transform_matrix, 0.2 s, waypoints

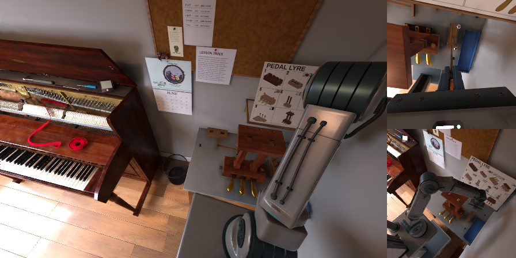R 502 -243 388, -1 0 -100, 32 -95 -1, 5. Base. Camera -2 172 920, 62 18 -76, 28 -96 0
matrix: 0.948 0.317 -0.013 0.502 0.317 -0.948 0.004 -0.243 -0.011 -0.008 -1.000 0.388; gripper: 0.005
base: 0.000 0.000 0.000

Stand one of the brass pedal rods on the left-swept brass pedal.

matrix: 0.948 0.317 -0.003 0.503 0.317 -0.948 0.007 -0.241 -0.001 -0.008 -1.000 0.420; gripper: 0.000
